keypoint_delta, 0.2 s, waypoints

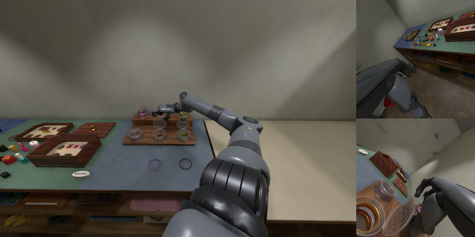R -130 429 669, -53 81 24, -84 -54 -4, 28, tips 17 15 108, 27 76 109, 6 43 75, -13 40 67. L -558 261 -83, 0 100 0, 87 0 -50, 96, tips 17 13 122, 29 -106 123, 6 -107 125, -18 -107 121. Base. Head -60 33. Camera 563, 0 55 84, 100 0 0

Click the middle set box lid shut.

R491498476515505494519515498t500503499i500498499m500500500r500500500 L500500500 B500500500
